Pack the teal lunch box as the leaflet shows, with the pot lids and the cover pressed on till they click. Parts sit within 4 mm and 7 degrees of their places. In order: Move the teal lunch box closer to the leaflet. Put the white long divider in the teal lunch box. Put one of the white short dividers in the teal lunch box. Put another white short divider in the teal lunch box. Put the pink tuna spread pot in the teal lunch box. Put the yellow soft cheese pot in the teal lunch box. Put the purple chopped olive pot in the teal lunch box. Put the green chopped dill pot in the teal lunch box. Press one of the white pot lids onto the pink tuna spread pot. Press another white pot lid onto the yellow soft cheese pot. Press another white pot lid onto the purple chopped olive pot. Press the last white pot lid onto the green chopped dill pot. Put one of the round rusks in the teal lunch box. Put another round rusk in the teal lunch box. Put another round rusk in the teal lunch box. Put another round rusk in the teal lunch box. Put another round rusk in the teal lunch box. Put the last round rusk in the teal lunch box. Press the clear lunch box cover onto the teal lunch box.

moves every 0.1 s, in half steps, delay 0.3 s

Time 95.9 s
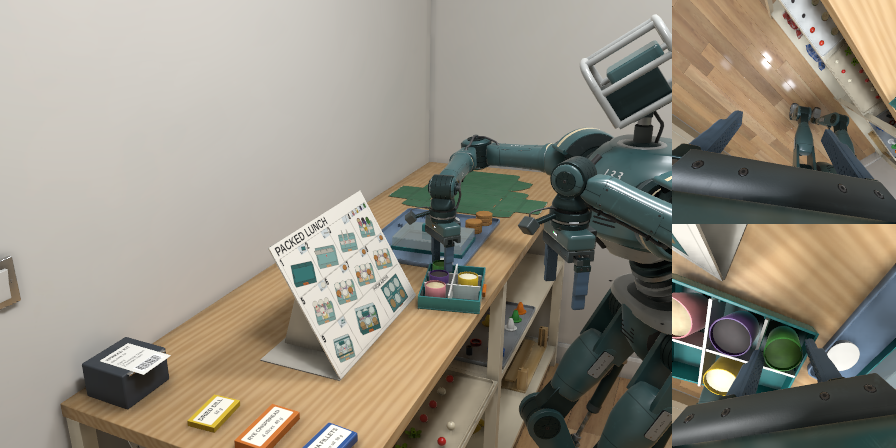C520 R564679658502600500468501595058e596619725 L598637527499600500489499599110e654606484

R502460510
R504440528
R508444555
R512470583
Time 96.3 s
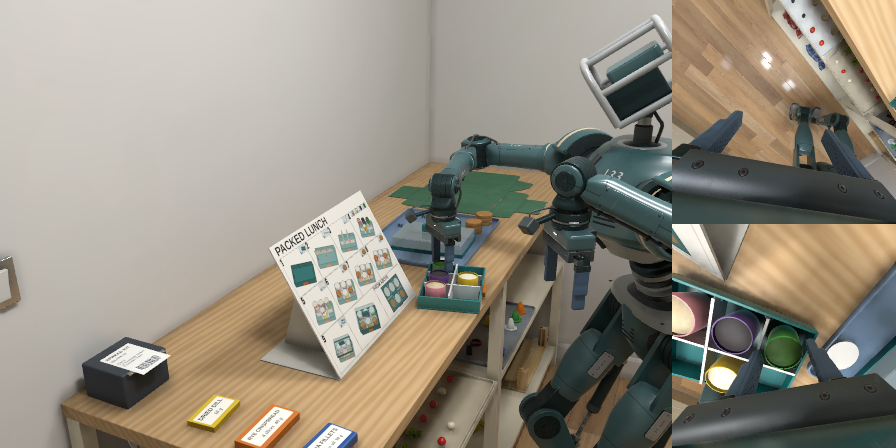C520 R564677658501600499467501595060e597618725 L598637527499600500489499599110e654606484

R516494603500498500505
R515500608
R515500608502498499500
R516500609
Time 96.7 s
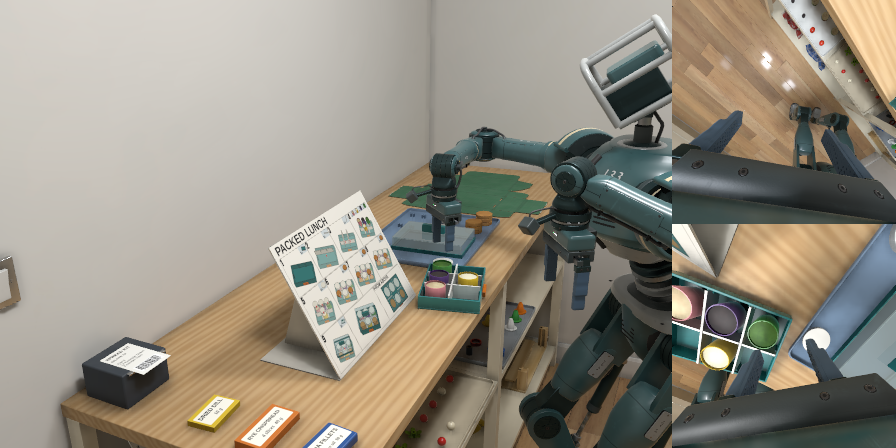C520 R566667667501600499467501594060e605615733 L598637527499600501489499599110e654606484

R516502609502498499500
R517500607
R517500607502498499500
R517500607
